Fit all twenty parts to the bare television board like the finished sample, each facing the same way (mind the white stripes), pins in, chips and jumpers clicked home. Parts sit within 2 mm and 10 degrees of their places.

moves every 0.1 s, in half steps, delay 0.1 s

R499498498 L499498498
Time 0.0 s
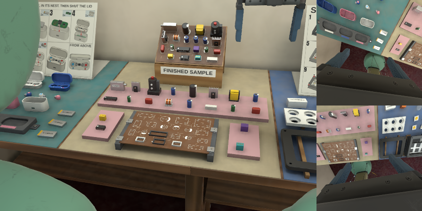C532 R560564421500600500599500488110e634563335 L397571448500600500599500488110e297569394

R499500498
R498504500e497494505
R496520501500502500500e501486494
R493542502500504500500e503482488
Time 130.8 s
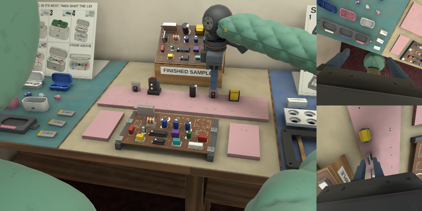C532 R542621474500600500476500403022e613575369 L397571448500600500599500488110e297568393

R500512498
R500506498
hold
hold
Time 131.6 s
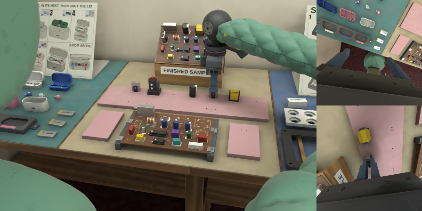C532 R542624474500600500475500403009e613576369 L397571448500600500599500488110e297568393

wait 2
R500490498
R499480496
R495470480
R487466460
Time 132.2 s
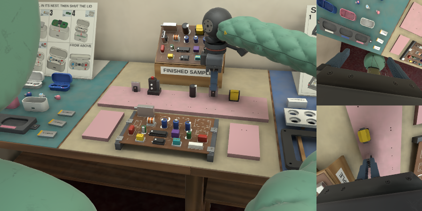C532 R541622474500600500475500403009e613576369 L397571448500600500599500488110e297568393

R480468429
R472472403
R466484385
R462494376e531500458
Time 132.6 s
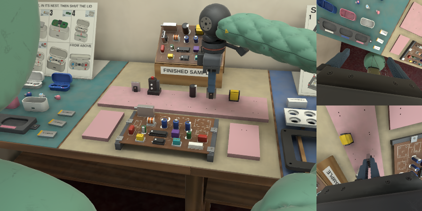C532 R536616457500600501475501403009e618574363 L397571448500600500599500488110e297568393

R461500371
R462500378
R468506395
R475510418
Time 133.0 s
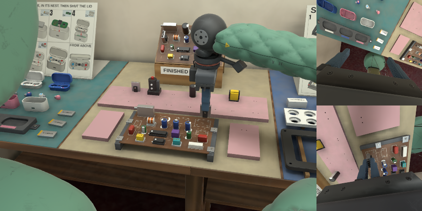C532 R528616430500600501475501403009e626574352 L397571448500600500599500488110e297568393

R484510447
R492506475
hold
R500500498
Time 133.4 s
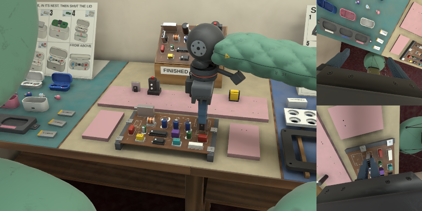C532 R525618421500600500475500403009e628575349 L397571448500600500599500488110e297568393

R500498498
hold
hold
R500500498
R500504498500498500500
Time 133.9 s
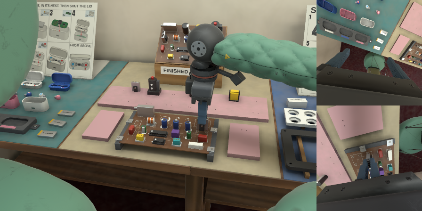C532 R525619421500600500475500403009e628575348 L397571448500600500599500488110e297568393

R500508498e496500507
R500508498
R500506498
R499504498
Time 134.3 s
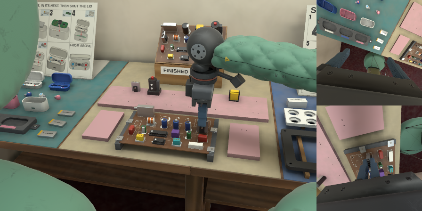C532 R525621421500600500476500403009e628575348 L397571448500600500599500488110e297568393

R499502498
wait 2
R500500498500500500514
R500500498500500500508
hold
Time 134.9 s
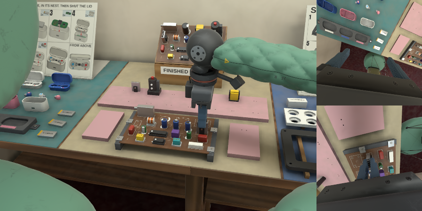C532 R525621421500600500476500403009e628575348 L397571448500600500599500488110e297568393

hold
hold
hold
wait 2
R500488498
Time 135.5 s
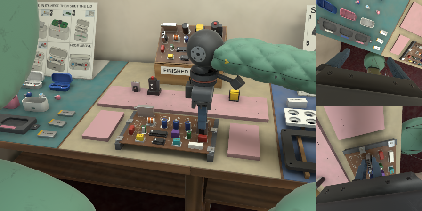C532 R525622421500600500476500403017e628575348 L397571448500600500599500488110e297568393

R500480498
R499472498
R500470502500500500524
R511474515
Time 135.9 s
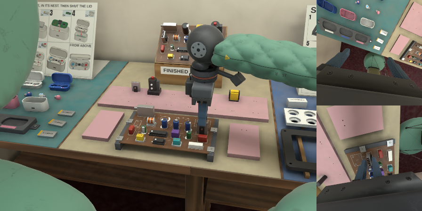C532 R525618421500600500476500403017e628574348 L397571448500600500599500488110e297568393

R523484532
R542494557
R558502584
R569508599e487502521
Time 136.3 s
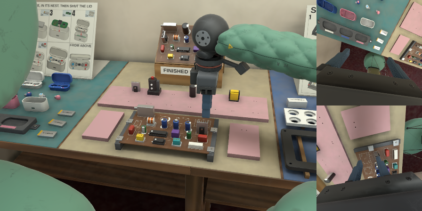C532 R531615429500600500476499403041e628574349 L397571448500600500599500488110e297568393

R576512609502502499500
R577512614
R571510604
R563510589
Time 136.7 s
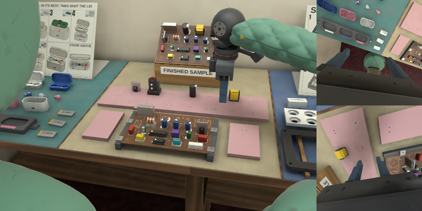C532 R547618452500600499475499403041e625574354 L397571448500600500599500488110e297568393

R548510572
R528506544
R512502519
hold
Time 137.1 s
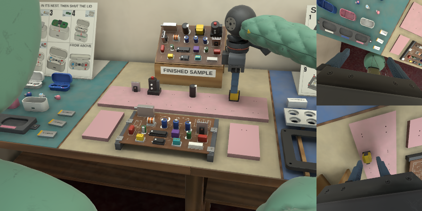C532 R557620468500600500475500403041e621576359 L397571448500600500599500488110e297568393

R500496498
R500496498
hold
hold
R500504498
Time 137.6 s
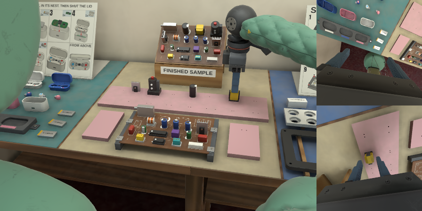C532 R558621469500600500475500403041e621576359 L397571448500600500599500488110e297568393

R500512498
R500518498
R499520498e494506509
R499516498
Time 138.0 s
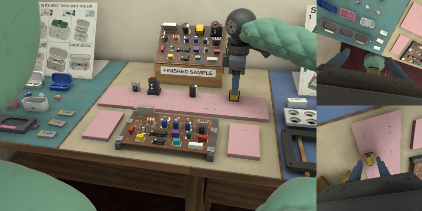C532 R558623469500600500475500403041e621577359 L397571448500600500599500488110e297568393

R500508498
R500502498
hold
R499498498500502500460
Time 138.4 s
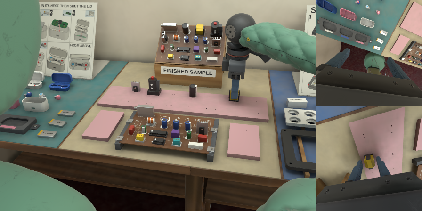C532 R558626469500600500475500403041e621577359 L397571448500600500599500488110e297568393

hold
hold
R500496498
hold
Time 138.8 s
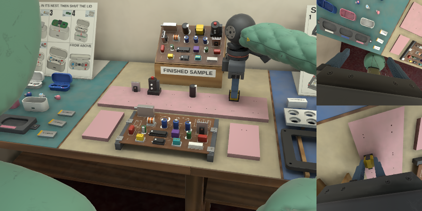C532 R558627469500600500474500403026e621577359 L397571448500600500599500488110e297568393

hold
hold
R499488498
R497480497
R484470488
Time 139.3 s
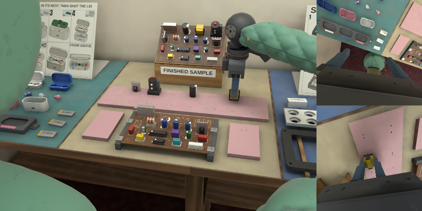C532 R558625469500600500474500403026e621577359 L397571448500600500599500488110e297568393

R467464474
R443464455
R422472442
R404484429
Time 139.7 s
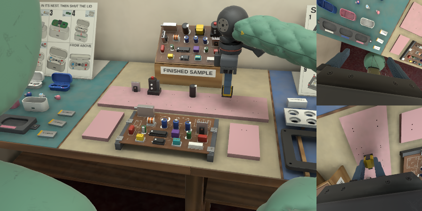C532 R548619462501600501474501403026e621575359 L397571448500600500599500488110e297568393

R393492423
R392498420500498502500e482502524
R401502424e482500524
R413506434
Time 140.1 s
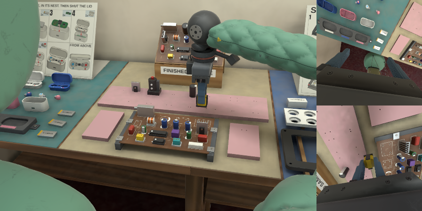C532 R526618446501600501475501403026e620574361 L397571448500600500599500488110e297568393

R430512448
R457512467
R481508485
R495502495
